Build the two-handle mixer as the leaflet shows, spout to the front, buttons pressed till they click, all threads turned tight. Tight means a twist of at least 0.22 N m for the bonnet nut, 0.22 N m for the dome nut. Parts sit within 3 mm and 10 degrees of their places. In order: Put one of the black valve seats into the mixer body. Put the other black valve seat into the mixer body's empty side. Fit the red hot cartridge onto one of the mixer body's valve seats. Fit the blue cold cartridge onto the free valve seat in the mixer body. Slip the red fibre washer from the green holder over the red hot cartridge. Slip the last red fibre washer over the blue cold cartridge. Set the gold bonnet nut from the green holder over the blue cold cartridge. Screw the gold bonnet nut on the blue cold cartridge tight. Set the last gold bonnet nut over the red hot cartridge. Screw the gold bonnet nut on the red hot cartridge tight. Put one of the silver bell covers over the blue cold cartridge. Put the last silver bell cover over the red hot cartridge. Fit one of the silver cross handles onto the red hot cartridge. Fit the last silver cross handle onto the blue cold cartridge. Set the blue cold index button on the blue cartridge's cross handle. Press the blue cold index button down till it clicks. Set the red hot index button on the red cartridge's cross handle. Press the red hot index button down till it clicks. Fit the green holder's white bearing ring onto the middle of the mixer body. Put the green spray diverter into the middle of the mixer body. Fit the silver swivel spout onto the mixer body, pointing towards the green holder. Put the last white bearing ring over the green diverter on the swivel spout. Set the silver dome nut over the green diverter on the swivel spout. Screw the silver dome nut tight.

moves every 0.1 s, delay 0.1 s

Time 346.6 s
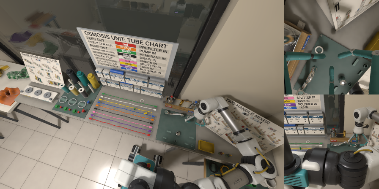C560 R602737319499600493468493406042t500473667i524514667m476514667e636666242

R498497499501509500500
R498497500500508499500
R498497500500508499500
R498497500500507499500e501497498
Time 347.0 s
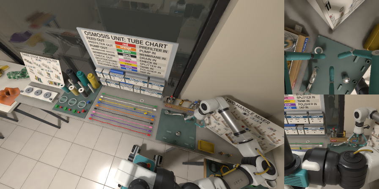C560 R601736319499600494457494410042t500473667i524514667m476514667e636666242

R498497500501507500500
R498497500501508500500
R498498501501509500500
R498498502501510499500
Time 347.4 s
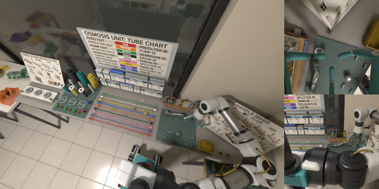C560 R601736319498600495449495414042t500473667i524514667m476514667e637665241

R499498504501513499500
R499498505501516499500
R499498509501519499500
R500499512501522499500
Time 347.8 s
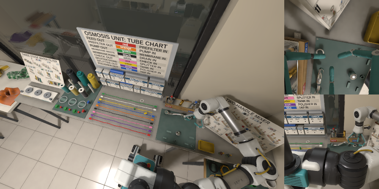C560 R601736321499600496436496424042t500473667i524514667m476514667e636665242

R500501515502524499500
R501503517502525499500
R501505518502525499500
R502507518502524498500
